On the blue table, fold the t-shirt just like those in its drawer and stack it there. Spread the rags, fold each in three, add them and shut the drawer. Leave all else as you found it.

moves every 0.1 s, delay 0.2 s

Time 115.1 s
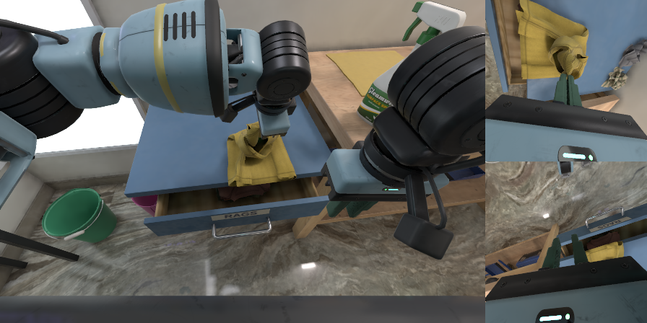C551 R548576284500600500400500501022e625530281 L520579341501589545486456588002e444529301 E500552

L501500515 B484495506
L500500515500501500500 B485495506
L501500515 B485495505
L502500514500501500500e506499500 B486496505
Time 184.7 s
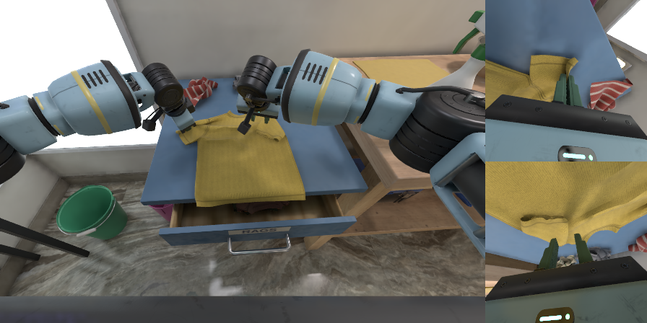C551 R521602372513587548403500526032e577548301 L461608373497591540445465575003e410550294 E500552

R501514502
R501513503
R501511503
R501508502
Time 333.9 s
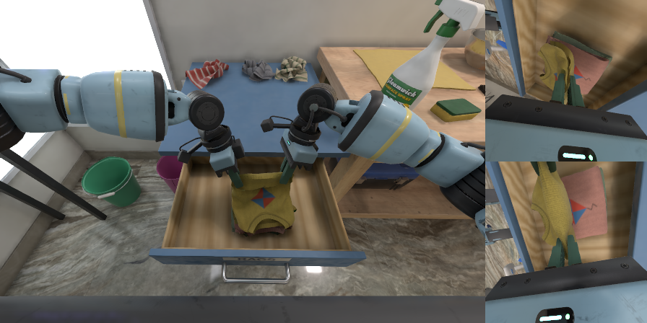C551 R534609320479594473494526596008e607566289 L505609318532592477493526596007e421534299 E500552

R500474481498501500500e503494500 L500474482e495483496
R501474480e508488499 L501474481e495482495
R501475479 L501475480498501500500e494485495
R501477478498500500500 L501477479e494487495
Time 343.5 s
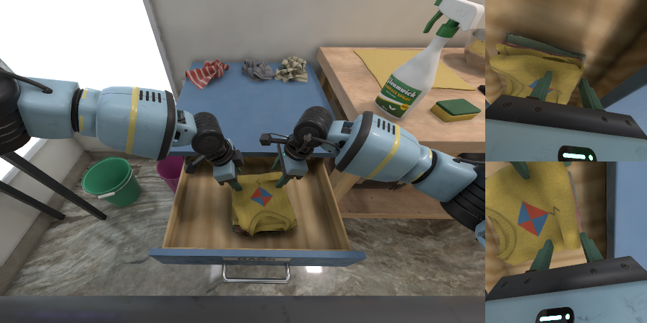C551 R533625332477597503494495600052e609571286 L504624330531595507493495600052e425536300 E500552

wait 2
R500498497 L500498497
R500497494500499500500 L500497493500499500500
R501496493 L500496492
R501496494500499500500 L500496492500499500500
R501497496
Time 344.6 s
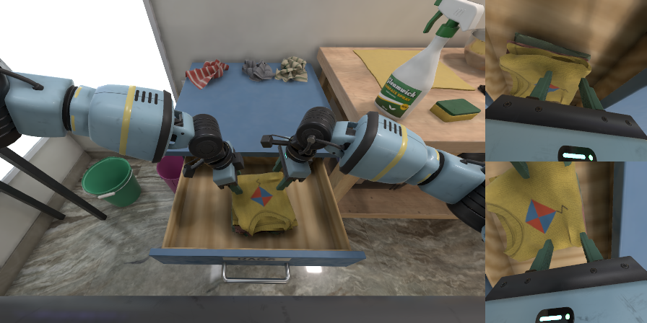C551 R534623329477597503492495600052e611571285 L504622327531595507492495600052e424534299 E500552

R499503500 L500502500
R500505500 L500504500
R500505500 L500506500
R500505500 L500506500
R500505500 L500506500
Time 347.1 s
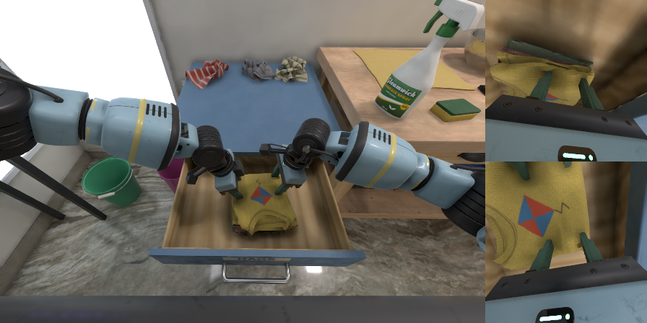C551 R533630329477597503492495600052e610573285 L504630327531595507492495600052e426538300 E500552

R501490499 L499489500
R502484498 L498483499
R502480498 L498479498500500500497
R502478498501499500500 L498478497501500501500
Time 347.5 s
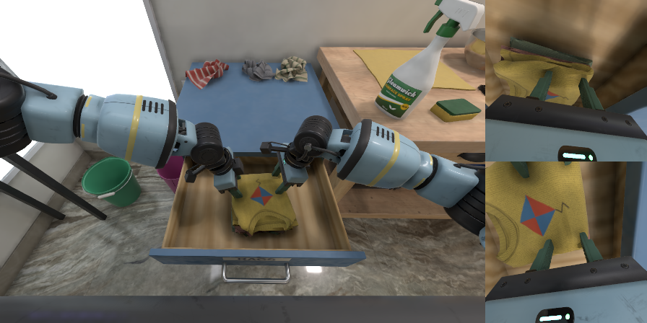C551 R534628329477597503492495600052e611572285 L504627326531595507492495600052e425537300 E500552

R503477498502498499500 L497480495501500502491e498482498
R507475499503496496500e502494501 L498480487502502503500e500478497
R511474499505493494500e505483503 L500480478503503505490e504475497
R514473501506491494500 L502480468504503506500e508473496
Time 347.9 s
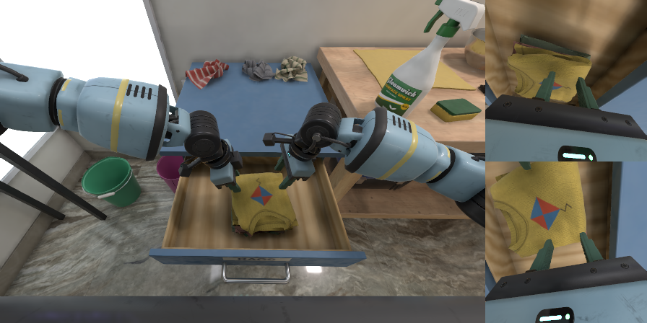C551 R535618328478598505490493599052e613568285 L503617324529595508492494600041e423530298 E500552

R518473502506490493500 L502482460504502507491e510471495
R519474503506490493500 L504485457504503507500e516473496
R518476503506490493497 L504490457503503507494e520478497
R517479504505489494497 L504495460503502506500
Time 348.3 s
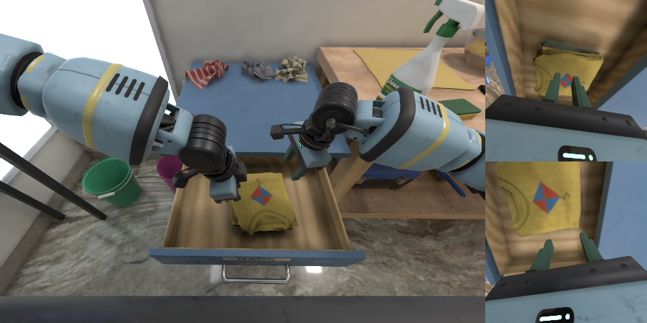C551 R543605328488599512474485595052e617559286 L504609307519597514498486599022e427516296 E500552

R516483504504487495500 L504500461503500505495
R516484506504485495500 L505502461503499505500
R516485506504484495495 L506503461503499505497e534494500
R516485506504484495500 L506505462503499505500e538496499
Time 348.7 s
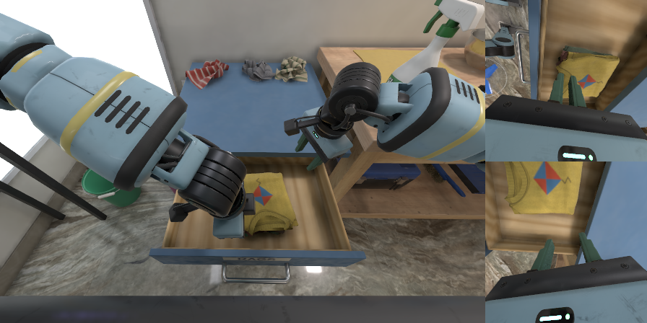C551 R549598330493598517458482589049e620555284 L505608292513598518500482598011e434511296 E500552

R515486506504484495500 L505506464503499505493e538499499
R513488505504485495500 L504507469503499505500
R512489505503485495496 L503508475503499505500
R510490505503484495500 L502509483502500504500
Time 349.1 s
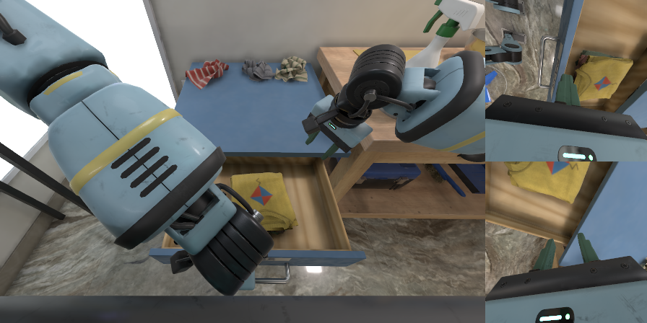C551 R555592333495598521436481575044e623551283 L507610277505597523500477597000e450510296 E500552

R508490505503485495500 L500511490501500503500
R506490504502485495500 L499515495
R505491504501485495500 L500519496
R504492504501485494500 L500522497e506524506
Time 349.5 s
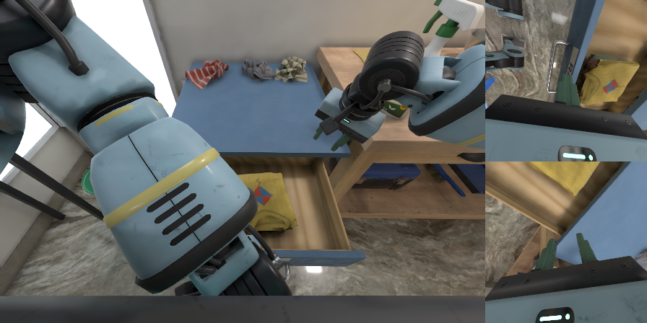C551 R560587335497597525420483557040e625548281 L508614270500597526501474597000e462513295 E500552

R503494504501486494500 L500524497e501531509
R501496503501489495500 L500521499e500526507
R500497502501493497500 L500515500
R500498501500496499500 L500507500
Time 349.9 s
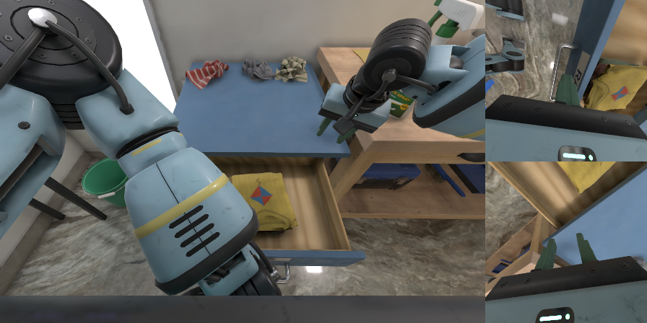C551 R561584336500597526408490537040e625545281 L508625269500597526501474597000e465525298 E500552

hold
R500500500500500500500 L500500500
hold
hold
L500500502
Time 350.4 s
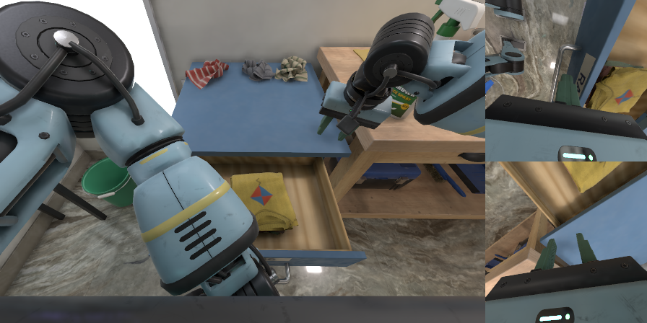C551 R561583337500597526406491533040e625544281 L508626269500597526501474597000e465526298 E500552

L500500504
L500500508
L500500510
L500500511
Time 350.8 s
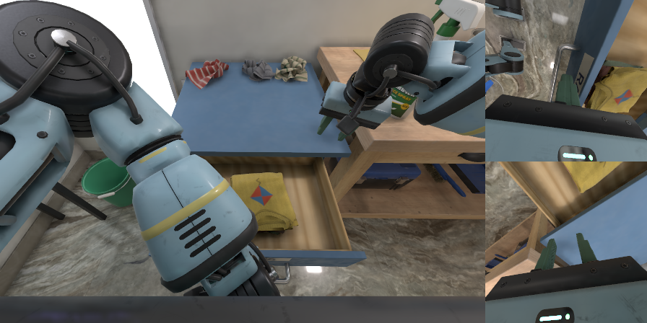C551 R561583337500597526406491534040e625544281 L508626271500597526501474597000e464526298 E500552

L500500512
L500500514
L500500517
L500500519
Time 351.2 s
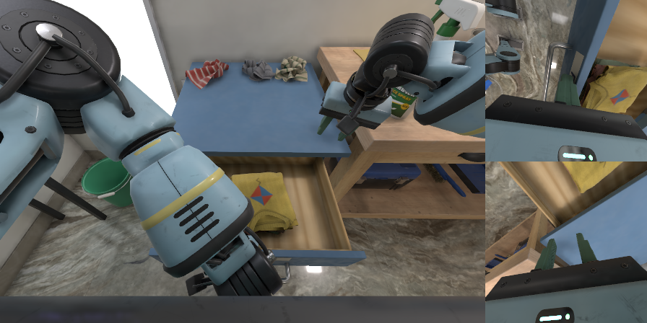C551 R561583337500597526406491534040e625544282 L508626276500597525501475597000e461525299 E500552

L500500520e493495500
L500500522e493495500
L500500523e491496501
L500500524e491496501
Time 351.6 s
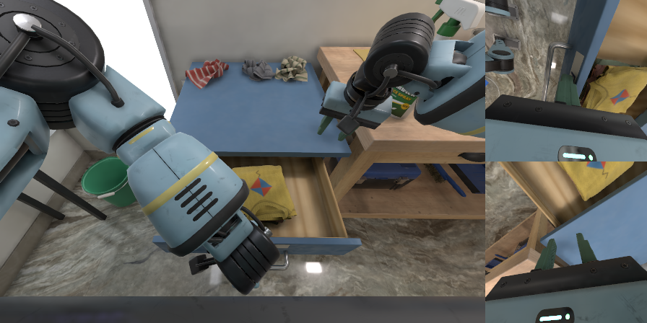C551 R561583336500597526406491534040e625544282 L508626283500597525501475597000e457523299 E500552

L500500525
L500500526
L499500528
L499500529
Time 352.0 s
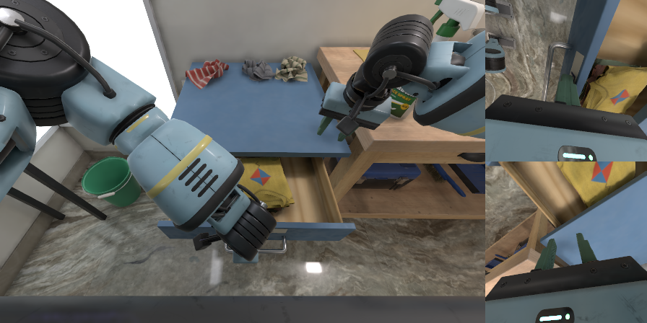C551 R561583337500597526406491534040e625545282 L508626292500597525501475597000e455523299 E500552

L499500531e495498500
L500500532
L500500533
L500500534
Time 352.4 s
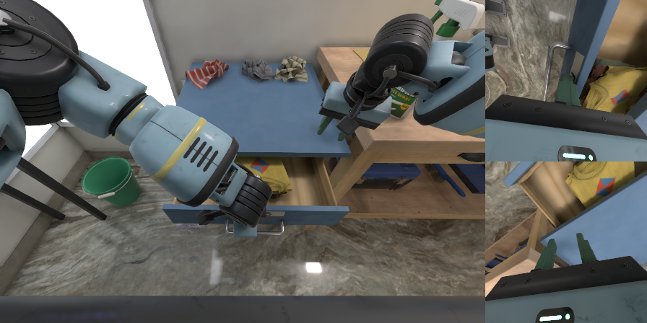C551 R561583337500597526406491534040e625545282 L508626304500597525501475597000e451523300 E500552

L499500536
L499500537
L500500538
Re500499500 L500500540e493517503
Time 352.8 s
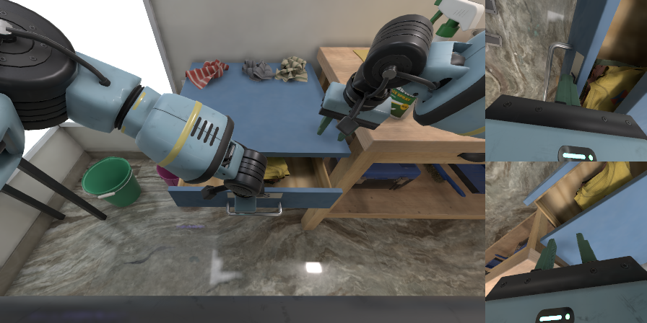C551 R561583337500597526406491534040e625545282 L508627318500597525501475597000e449525300 E500552

L499500540
L499500532
L499500523
L500499512
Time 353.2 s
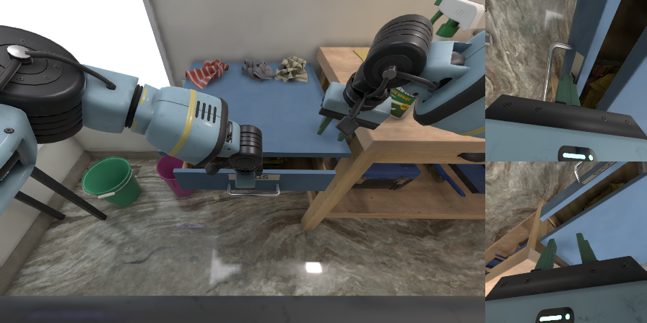C551 R561583337500597526406491534040e625544281 L508627335500597525501475597000e447532302 E500552

hold
hold
L500490498
L499479496
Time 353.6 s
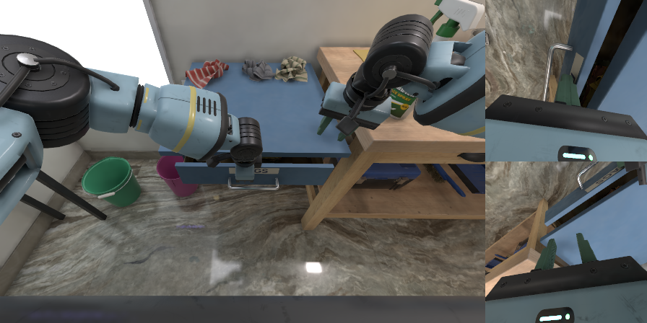C551 R561583337500597526406491534040e625544282 L508626338500597525501475597000e447533302 E500552

Re500499500 L496470493e490476496
L494465492500499499510e486473495
L491464494500495498507e484474494
L488467496500490498506
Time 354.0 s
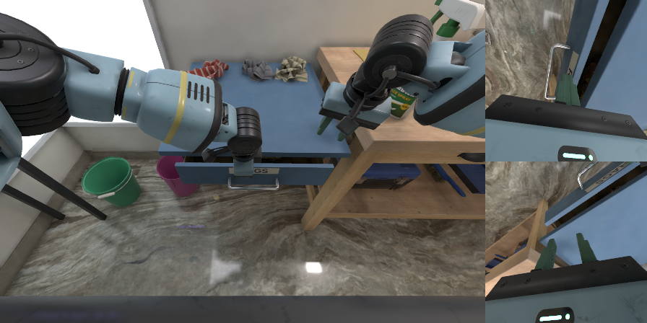C551 R561583337500597526406491534040e625544281 L507617336500597526501474597000e444528301 E500552

L485469498500487497500
L483470499500485496509
L480472500500483496500
L478474500500483496505e478482490
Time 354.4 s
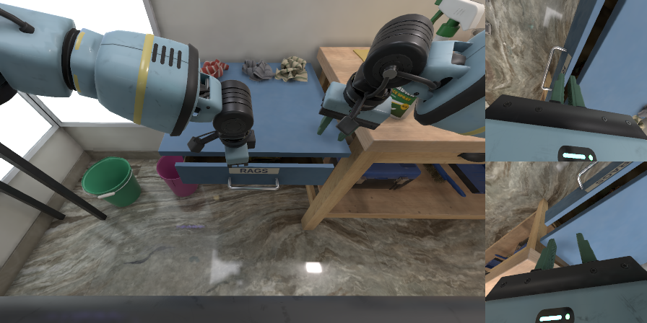C551 R561583337500597526406491534040e625544281 L501601334500596526482474595013e434516297 E500552

L477476500500484495500e478483489
L478479500499484495505
L479483501499483496500
L479485502500483496505
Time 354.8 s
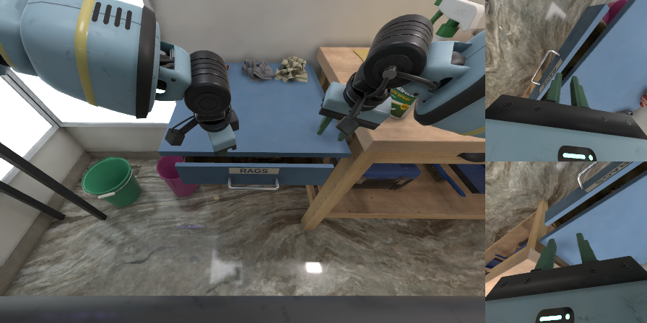C551 R561583337500597526406491534040e625544281 L492591334500596527460476588023e427510294 E500552

L480488501500484496500
L480488502500484496505
L480489503500483496500
L480491503499483496505e482501493
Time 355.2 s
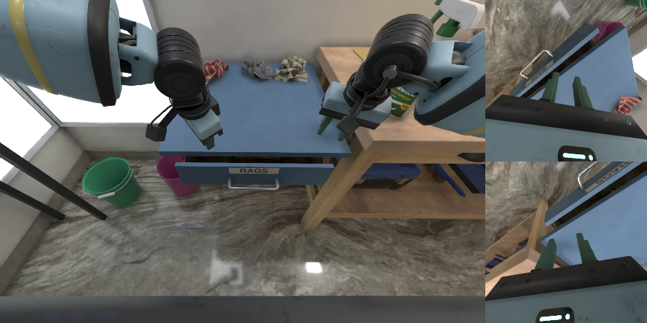C551 R561583337500597526406491534040e625544281 L482584335500596526436480574033e417507289 E500552

L480493503499484496500e481507495
L481495504500484496500e480511496
L485497503500487497500
L489499503500491498500
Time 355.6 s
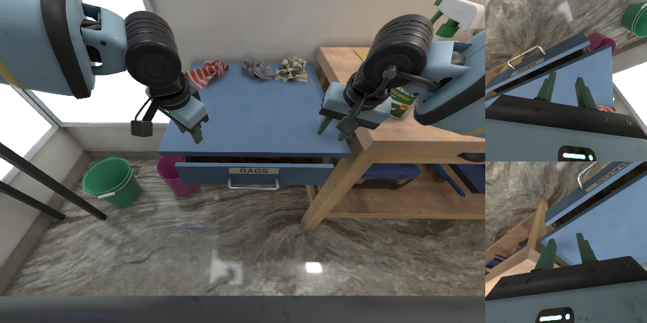C551 R561584337500597526406491534040e625544281 L474581336500597526418485556038e409509287 E500552

L495499502
L499499501500499499503
L500500500500500500500
hold
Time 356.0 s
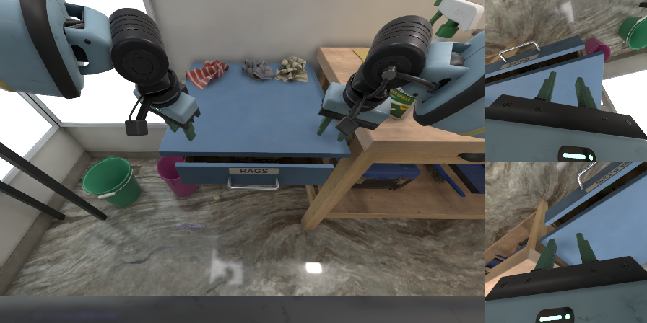C551 R561584337500597526406491534040e625544281 L471581337500597526414487549038e406510286 E500552

hold
hold
R496500502500504502500 L498500503501504500500
R491500504500508504500 L496500506502507501497
R485500505500512506500 L494500509502511502500
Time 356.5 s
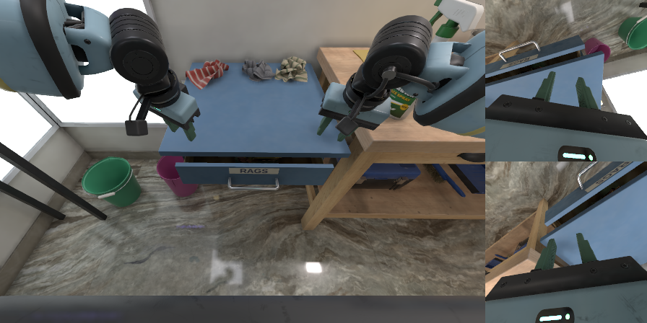C551 R561584337500597526406491534040e624544282 L471581337500597526414487549041e406510286 E500552

R481500507500515507500 L493500511503514503500
R481500508500516508500 L493500512503515503500
R481500508500516508500 L492500512503515502500
R481500508500516508500 L492500512503515502500
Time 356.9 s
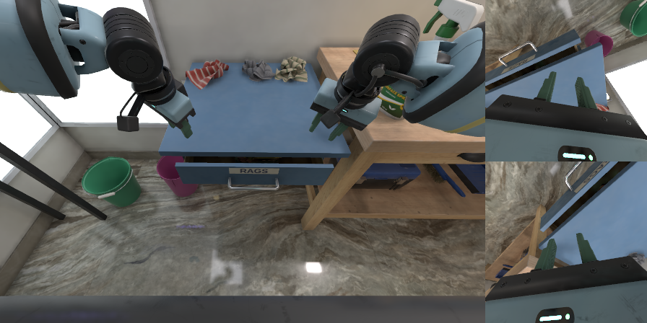C551 R554584339496596526416483551040e620546285 L468581341502596530425482563038e404512285 E500552

R480500508500516508500 L492500512503516503500
R481500508500516508500 L493500511503516503500e496502498
R481500508501516508497 L493500511503515503500
R481500508501516508500 L493500512503515502500
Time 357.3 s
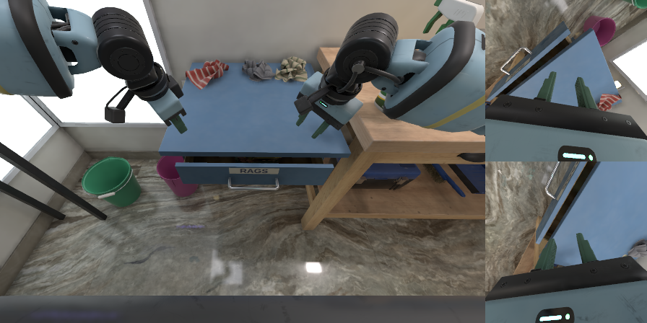C551 R546584343491596528433474570040e615547289 L465581346505594532442476578038e401514284 E500552

R481500508500517508500 L492500512503515502500
R481500508500516508500 L492500512504515503500
R481500508500516508500 L493500511504515503497
R482500508500516508500 L493500511503515502500
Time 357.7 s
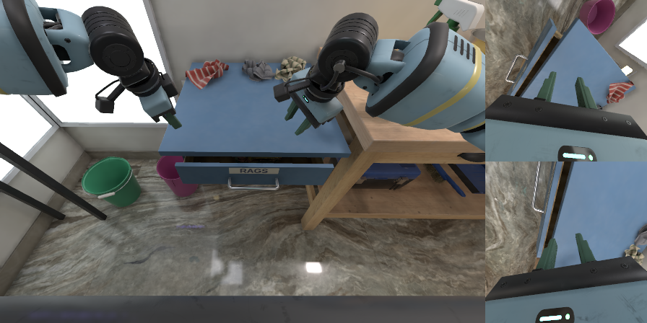C551 R539584346488595530453468582037e611549291 L462581351509593534459472587038e399516284 E500552

R481500508500516508500 L493500512503515502500e496505499
R481500509500516507500 L492500512503516503500e497503499
R482500508500516507500 L493500511503515503500e497504499
R485500506501513506500 L495500508502512502500e497504499
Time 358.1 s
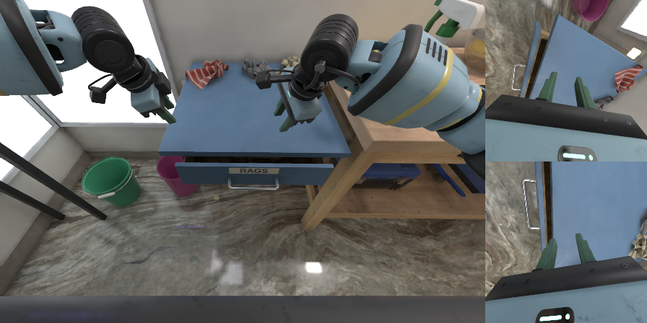C551 R531584349484593533478464591037e605551294 L459581356513592537481466592035e397518283 E500552

R490500504501508505500 L496500505502508501500
R495499503500504503500 L498499503
hold
R500500500 L500500501500500500500
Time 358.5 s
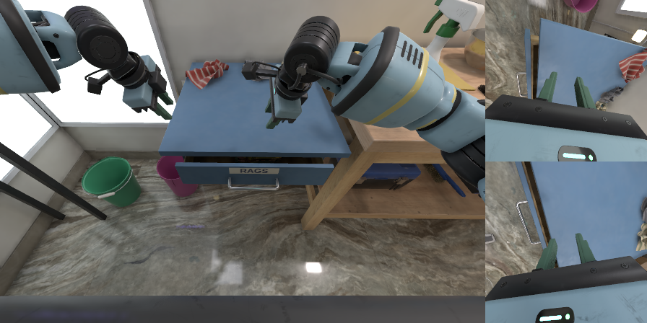C551 R525584352483591537500462593037e599552296 L457581360517591537500462593035e396520283 E500552

hold
hold
hold
B506503500
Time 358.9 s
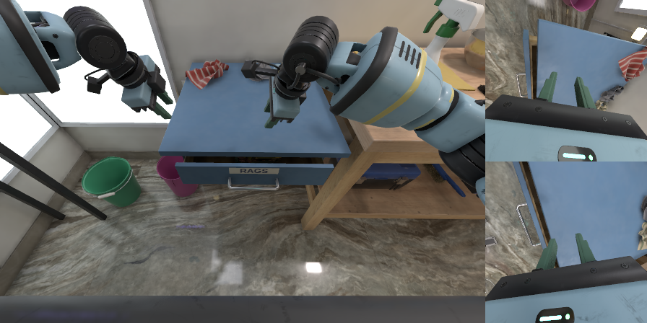C551 R524584352482591537500463593037e599552296 L457581360517591537500462593035e396520283 E500552

B515508500
B526514499
L498503503 B536519499
B545523499
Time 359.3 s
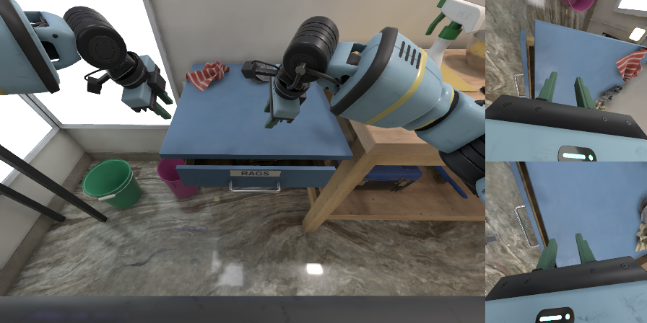C551 R524583353482591537500462593037e599552297 L457580360517591537500462592035e395520284 E500552

B551526499
B556529499
B558530499
B558530499
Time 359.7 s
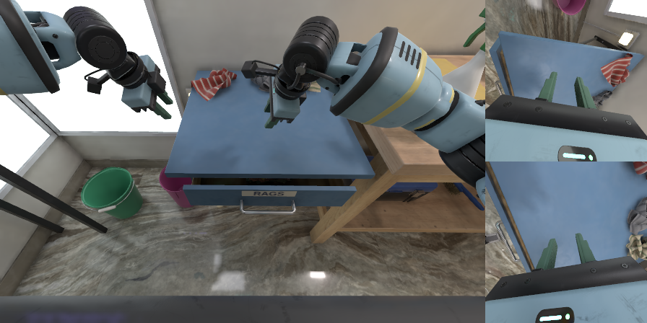C551 R524583352482591537500463593037e601552293 L457581360517591537500462593035e397520280 E500552

B556529499
B552527499
B546524499
B538520499
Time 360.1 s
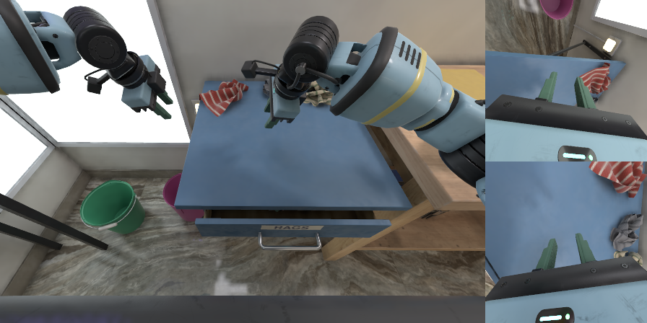C551 R524584352482591537500463593037e601552293 L457581360517591537500462593035e397520280 E500552

B529515500
B519510500
B508504500
hold
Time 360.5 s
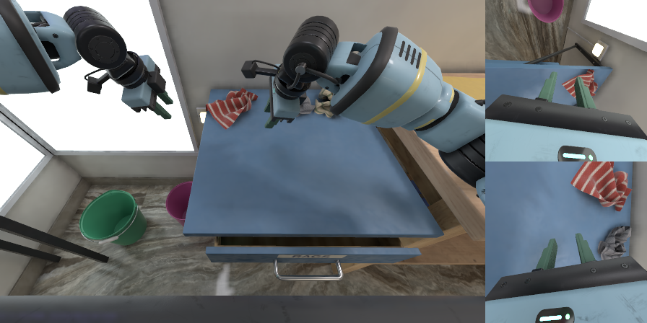C551 R524584352483591537500463593037e600552295 L457581360517591537500463593035e396520283 E500552

hold
hold
hold
hold
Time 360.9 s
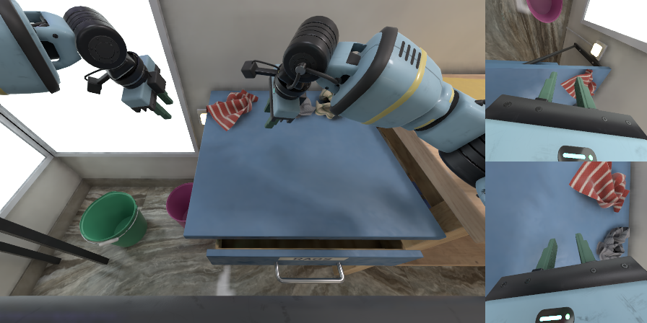C551 R524583352482591537500463593037e599552296 L457581360517591537500462593035e395520283 E500552

hold
hold
R496501504499503501500
R491502508497507503497
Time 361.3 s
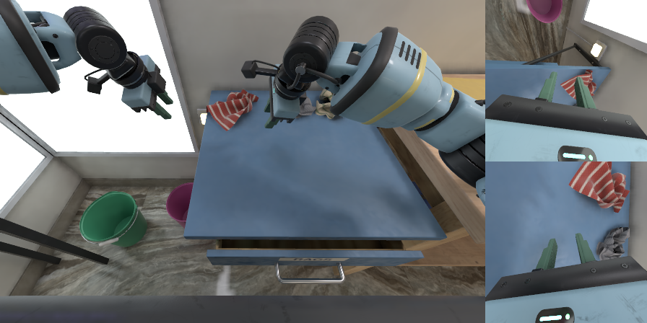C551 R524584352482591537500463593037e599552296 L457581360517591537500462593035e396520283 E500552

R486504512496510505500 L498501500
R483506515496512506500
R482507516496513506500 L497501499
R482508516495514507500 L497501499
